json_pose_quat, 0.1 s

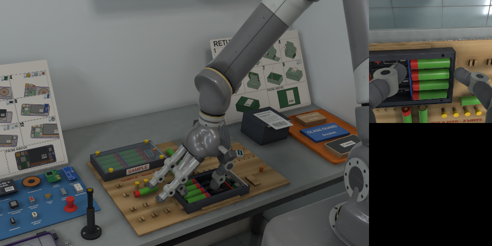R 474 77 72, -1 7 -100, 4 100 7, 66, tips 0 -46 175, 30 123 159, 0 44 178, -30 120 162. Camera -261 594 720, 75 -47 -47, -49 -87 7
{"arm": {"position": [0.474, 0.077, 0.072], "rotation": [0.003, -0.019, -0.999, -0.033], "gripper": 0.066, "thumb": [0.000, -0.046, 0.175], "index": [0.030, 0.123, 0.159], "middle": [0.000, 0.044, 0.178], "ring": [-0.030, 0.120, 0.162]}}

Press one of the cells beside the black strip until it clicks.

{"arm": {"rotation": [0.001, -0.015, -0.999, -0.029], "gripper": 0.044, "thumb": [0.000, -0.033, 0.175], "index": [0.030, 0.124, 0.158], "middle": [0.000, 0.032, 0.178], "ring": [-0.030, 0.124, 0.157]}}
